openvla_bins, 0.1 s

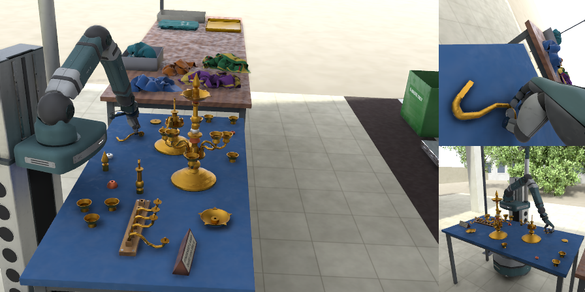R -379 -54 2256, 26 90 36, -14 -33 93, 0, tips 18 36 106, 19 54 107, 7 44 70. Base. Camera 931, 4 -91 -42

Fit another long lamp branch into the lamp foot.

128 124 126 128 128 128 1 127 125 129 127 130 129 128 128 127 128 128 128
